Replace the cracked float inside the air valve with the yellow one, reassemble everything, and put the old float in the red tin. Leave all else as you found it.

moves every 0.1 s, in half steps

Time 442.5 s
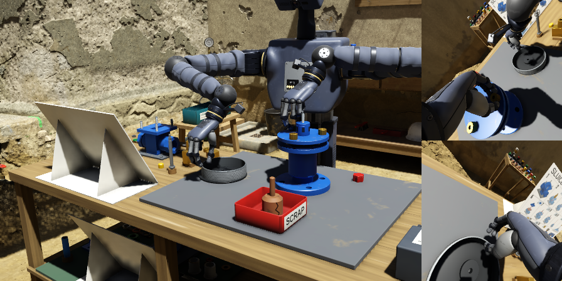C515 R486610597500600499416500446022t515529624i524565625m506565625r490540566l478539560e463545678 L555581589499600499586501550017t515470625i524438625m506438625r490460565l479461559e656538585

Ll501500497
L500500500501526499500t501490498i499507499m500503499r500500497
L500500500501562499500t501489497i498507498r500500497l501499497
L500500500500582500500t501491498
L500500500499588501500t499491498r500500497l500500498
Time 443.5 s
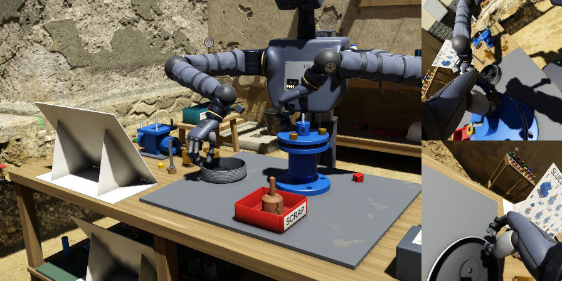C515 R486610597500600499416500446022t515529624i524565625m506565625r490540566l478539560e463545678 L555581589499600501584501446015t520468624i524439625m506438625r490459557l478459552e652546583

Lt491488496r500499499l500499499
Lt494488496r500499499l500499499
L500500500497510500500
L499500499497534500500
L499500499499544499500
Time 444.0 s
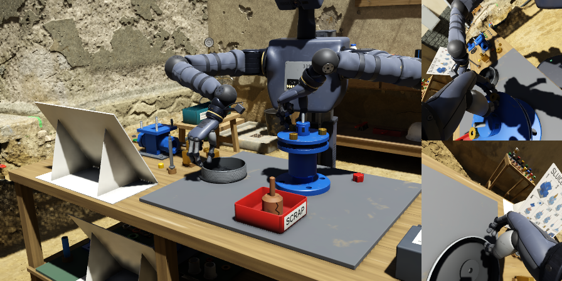C515 R486610597500600499416500446022t515529624i524565625m506565625r490540566l478539560e463545678 L555581589499600500575500434015t515468624i524438626m506438625r490458556l478458551e649547582

L500500500500528500500
L500500500500508500500
hold
hold
R503506500 Lt497493498i500504499m500503499r500499500
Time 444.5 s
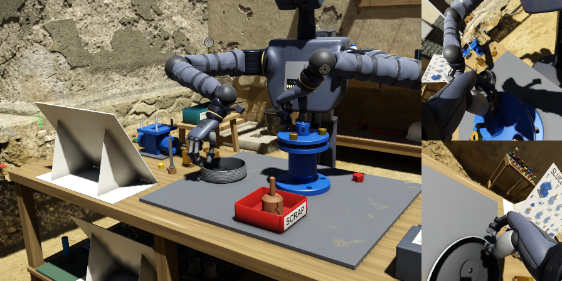C515 R486610597500600499416500446022t515529624i524565625m506565625r490540566l478539560e463545678 L555581589500600500570500429016t516469624i524438626m506438625r490458556l478458551e646547582

R508514500 L500500500t500499500i500501500m500501500r500499500
R507528502 Lt500501500i500499500m500499500r500501500
R503538500 Lt500502500i499497500m500497500r500501500
R500542500 Lt499504500i500496500m500496500
R500538500 Lt499506500i500492500m500494500r500500501l500501501
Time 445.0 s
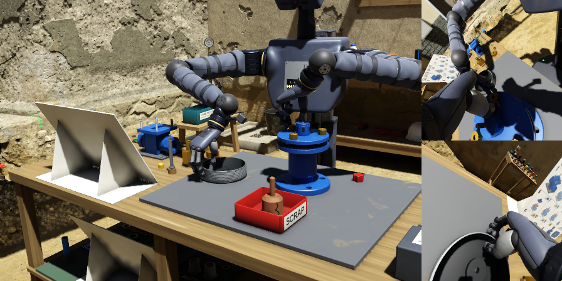C515 R487619597500600500416500446022t515529624i524565625m506565625r490540566l478539560e464549676 L555581589500600500570500429023t516472625i524435626m506434625r490458556l478458551e646547582

R500524500 Lt499507500i500493500m500494500r500502503
Lr500501506l501502505
Lt500502500r500501504l501501503
Rt500504500i500496500m500496500 Lt500501500m501499500r500500503l500500504
Rt500505500i500495500m500495500 Lt500501500r500500502l500501504
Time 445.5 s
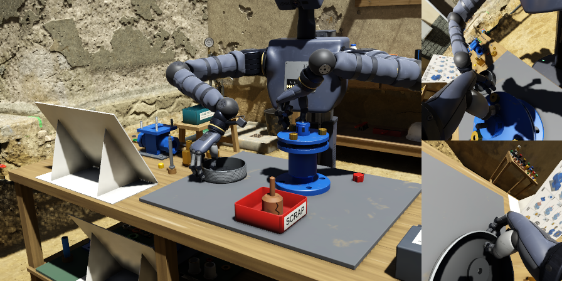C515 R487621597500600499416500446019t515530624i524564626m506564625r490540566l478539560e464550676 L555581589500600500570500429034t515477624i523429626m506429625r491460562l478460556e646547582

Ri500495500m500495500
Rt500504500i500494500m500495500 Lr500500502l501501503
Rt500504500i500494500m500495500 Lr500500502
Ri500494500m500495500
Rt500504500i500494500m500495500 Lt499502500r500500502
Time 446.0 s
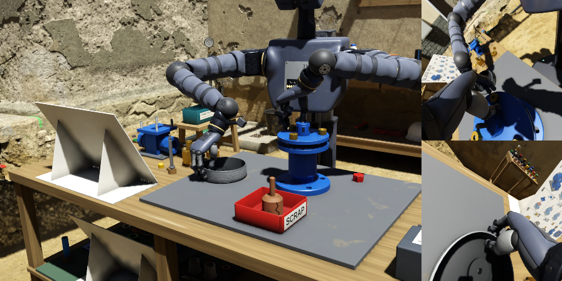C515 R487620597500600499416500446004t515536624i524555626m506556625r490540566l478539560e464550676 L555581589500600500570500429034t515477624i523429626m507429625r491460565l479461559e646547582

Rt500504500i500494500m500495500
Rt500504500m500495500
Rt500501500m500499500
Rt502519492i497489495m499491495r500500499l501500499
Rt505538479i494480490m498483489r500500497l501500497
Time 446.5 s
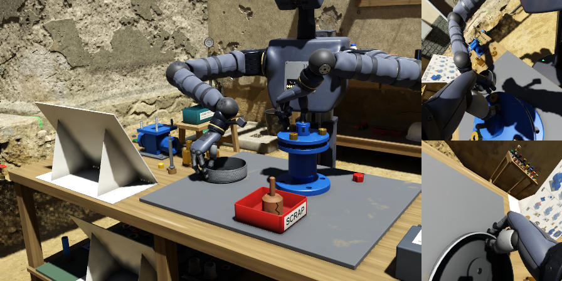C515 R487620597500600499416500446000t515539624i524551626m506552625r490540565l479539559e464550676 L555581589500600500570500429034t515478624i523429626m507429625r491460566l479461559e646547582

Rt508548465i492474484m497477483
Rt508546467r500500497
Rt508546467i492473485m497477484r500500497l501501497
Lt499501500
Rr500500497
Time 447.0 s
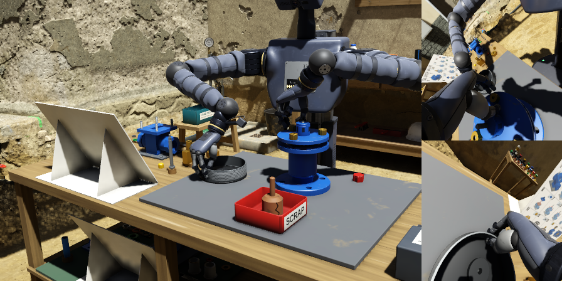C515 R487621597500600499416500446000t515541623i524551626m507551625r490540561l479540555e464550676 L555581589500600500570500429034t515478624i523429626m507429625r491460566l479461559e646547582

R500498500r500501497l500500498 L500498500
R500490500 L500482500
R500474500r500501497l500500498 L505464503500498500500t499505500i500496500m500496500
R503444500500494500500 L536466516500484500500t499507500i500494500m500494500
R506414500501488501500 L571480531500470500500t500505500e595484522
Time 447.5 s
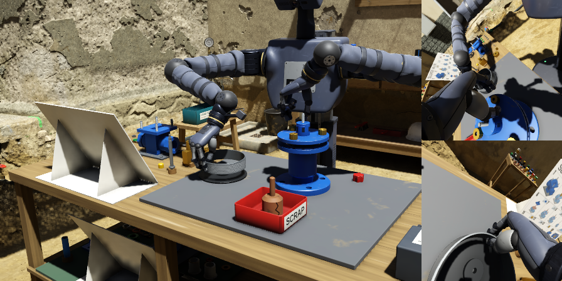C515 R487612597500600499418500443000t515541623i524551626m507551624r490541557l479540552e464547677 L560575591500600500576500435044t514483624i523424626m507424625r491460566l479461559e650545583

R511398498501484501500r499501499l500501499 L596494535500460500500
R517392492500482500500 L607508530500452500500t501500500
R522396488501480499500 L606522510503448500500
R528398486501478499500r500502499l500501499 L600534489503446500500
R536402481500478500500 L590548468501444499500
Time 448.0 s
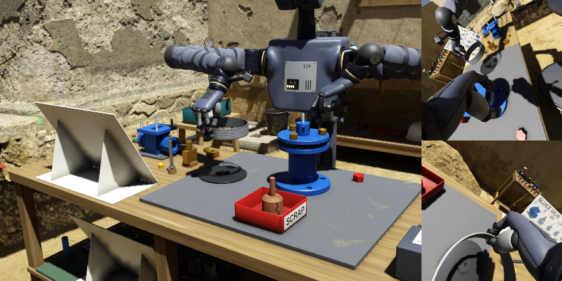C515 R493584594500600500430500429000t515541623i524550626m507551624r490543556l478541551e464534679 L588581593499600500597501477046t515484624i524423626m507423625r491460566l479461559e684546598

R544406477500478500500 L579558456500442500500
R554414470500476500500 L565572453500442500500
R563422465500474500500 L552584456500444500500
R570434461500474500500 L537596464499448499500
R577444458501476499500 L525600475499450499500
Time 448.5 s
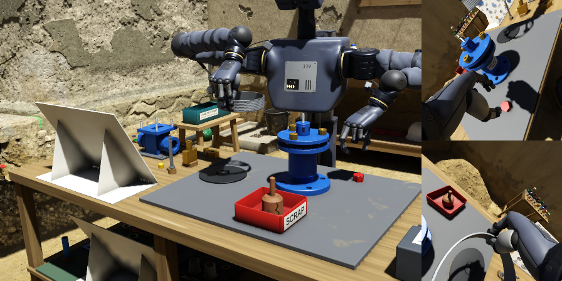C515 R509563585500600500448500415000t515541623i524550626m507551624r490543556l478542551e471524672 L603603582500600500596500529046t515484624i523423626m507423625r491460566l479461559e700548615

R583456455501476499500 L512584487500456500500
R588464454500474500500 L503562495500464500500
R591474451499474499500 L500534500500478500500
R592482450499476499500
R592490450500476500500 L500500500
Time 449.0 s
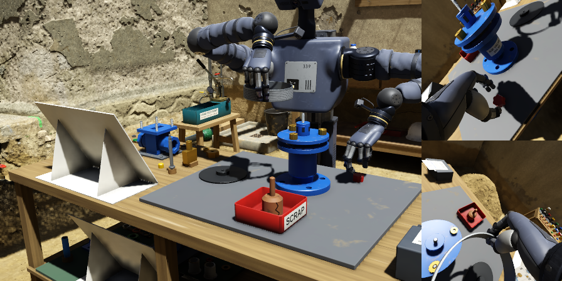C515 R534555572500600500469500405000t515541623i524550626m507551624r490543556l478542551e487520657 L604614581500600500587500550046t515484624i523423626m507423625r491460566l479461559e701550615

R593498451500476500500
R591512451499478499500
R586528452499478499500
R572552460499480501500
R554572470499482501500
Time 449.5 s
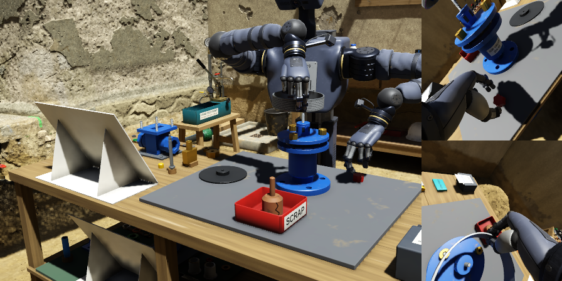C515 R557563559499600500490500401000t515541623i524550626m507551624r490543556l478542551e505524645 L604614581500600500587500550046t515484624i523423626m507423625r491460566l479461559e700550615

R531572483499484499500
R512556495499486499500
R500530500
R499510501500496500500
hold
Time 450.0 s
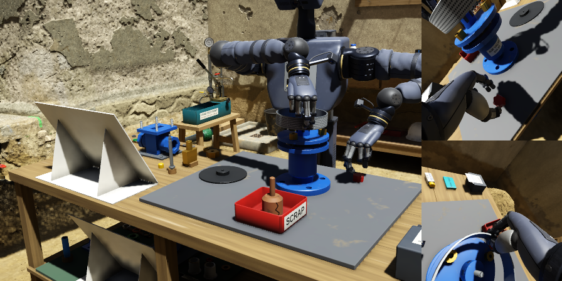C515 R559574558500600500499500400000t515541623i524550626m507551624r490543556l478542551e506531643 L604614581500600500587500550046t515484624i523423626m507423625r491460566l479461559e700550615

R501498501
hold
hold
R501504501500502497500
R504510502499502496500
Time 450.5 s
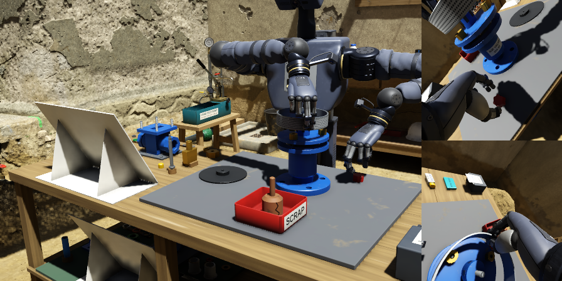C515 R560574558501600499498499400000t515541623i524550626m507551624r490543556l478542551e506531643 L604614581500600500587500550046t515484624i523423626m507423625r491460566l479461559e700550615

R503514500499500496500
R501514499
R500518500
R501520501
R500514503
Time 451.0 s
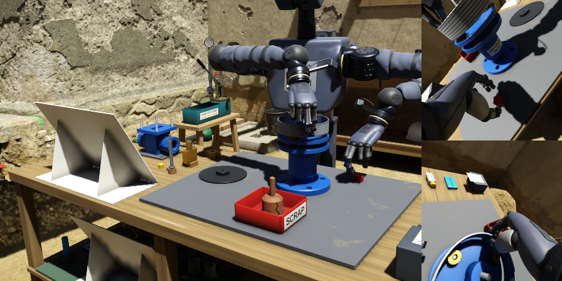C515 R561579558502600499498499400000t515541623i524550626m507551624r490543556l478542551e505534643 L604614581500600500587500550046t515484624i523423626m507423625r491460566l479461559e700550615

hold
R500500500
hold
R500500500
R500508500
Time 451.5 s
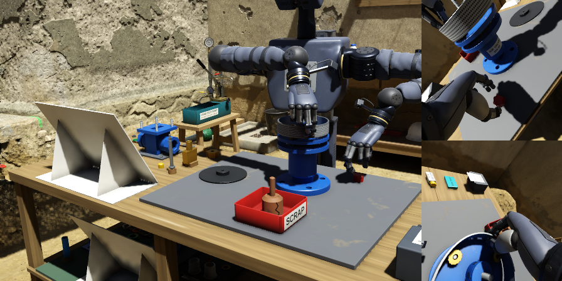C515 R561580558502600499498499400000t515541623i524550626m507551624r490543556l478542551e505534643 L604614581500600500587500550046t515484624i523423626m507423625r491460566l479461559e700550615

R500514500
R500510500
hold
R500500503
hold
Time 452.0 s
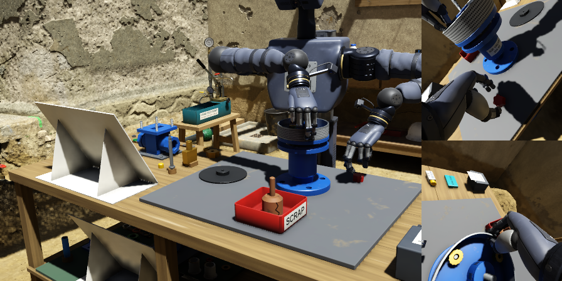C515 R561581558502600499498499400000t515541623i524550626m507551624r490543556l478542551e504535643 L604614581500600500587500550046t515484624i523423626m507423625r491460566l479461559e700550615

hold
Rt506537478i494479489m498482489
Rt502514495i498493497m499494497
Rt500499500i500501500m500501500
Rt500498500i500502500m501502500
Rt500497500i500503500m500503500
Rt500497500i500504500m500504500
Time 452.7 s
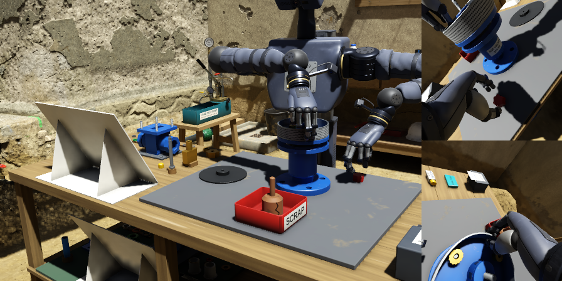C515 R560582558502600499498499400002t515537624i524553626m507554625r490543556l478542551e504535643 L604614581500600500587500550046t515484624i523423626m507423625r491460566l479461559e700550615

Rt500493500i500510499m500507500r500498504l500498504
Ri500508499l500499503
Rt500497500r500498507l501498506
Ri500501500r500500504
Rt500497500i500504500m500505500r500500502l500500503
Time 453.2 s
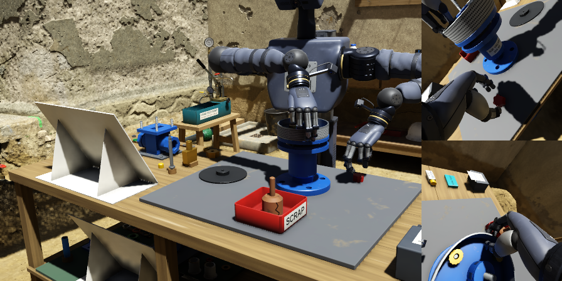C515 R560582558502600499498499400015t515532624i524562625m507561625r490541562l479539557e504535643 L604614581500600500587500550046t515484624i523423626m507423625r491460566l479461559e700550615

R500498500r500500502l500500502
R500494500r500500502l500500502
R500484500
R500474500r500500502
R500464500l501500501
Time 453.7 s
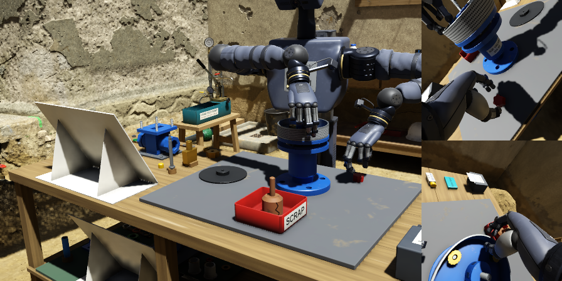C515 R560577558502600499498499400022t515529624i524565625m507565625r490541565l478539559e505534643 L604614581500600500587500550046t515484624i523423626m507423625r491460566l479461559e700550615

R496458504t500495500i500505500m500505500r500499501
R475454523500496500500t500486500i500513500m500513500r500499501
R451454541500492500500t500483500i500516500m500516500
R426472558500490500500
R414492569500490500500
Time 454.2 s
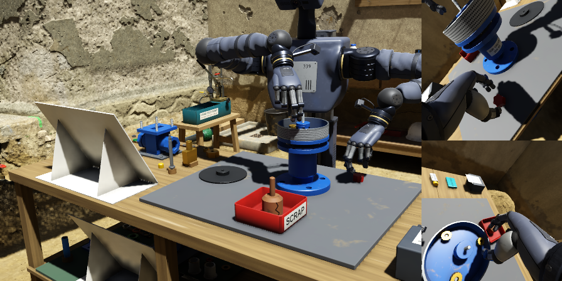C515 R549568567502600498504498400054t515512624i524581625m507581625r490540566l479539560e494529649 L604614581500600500587500550046t515484624i523423626m507423625r491460566l479461559e700550615

R412508573501488501500
R414514572501486501500
R415520570503486500500
R415524570503486500500
R417532569501486501500
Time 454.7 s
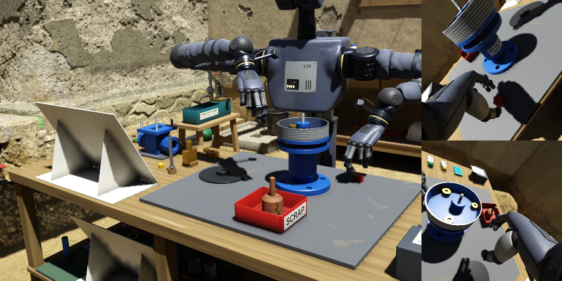C515 R525572587501600499517499401056t515511624i524582625m507582625r490540566l479539560e470534670 L604614581500600500587500550046t515484624i523423626m507423625r491460566l479461559e701550615

R418538568501486501500
R424550562503486500500
R429562558500486500500
R438576550500486500500e467538578
R447586542501488501500e477538564
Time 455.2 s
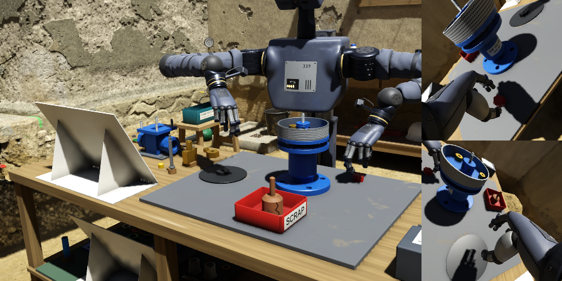C515 R506589603501600499529499404056t515511624i524582625m507582625r490540566l479539560e457544693 L604614581500600500587500550046t515484624i523423626m507423625r491460566l479461559e700550615

R460598533501488501500e486538547
R475602523501488501500
R485586511501490501500
R493564504500492500500
R497534503
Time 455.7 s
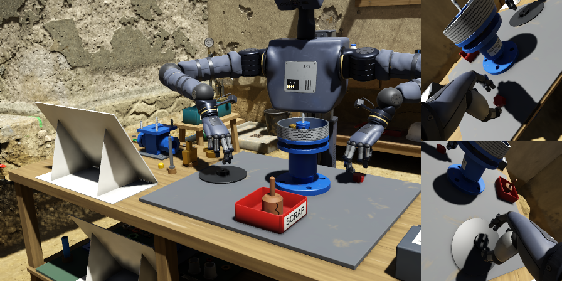C515 R500611607500600500538500408056t515511624i524582625m507582625r490540566l479539560e455554700 L604614581500600500587500550046t515484624i523423626m507423625r491460566l479461559e701550615

hold
R501500501
hold
hold
hold
R500518500
